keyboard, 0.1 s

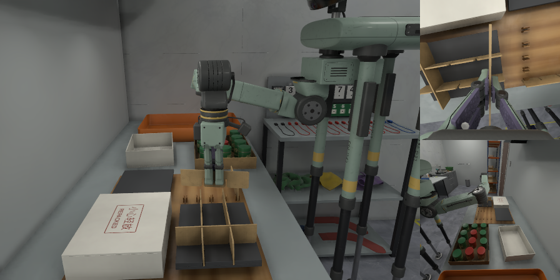R 9 308 679, 0 100 1, 13 -1 99, 2. Base. Camera 440, 0 30 95, 100 1 0

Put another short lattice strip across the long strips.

> f4 s6 q2 x2
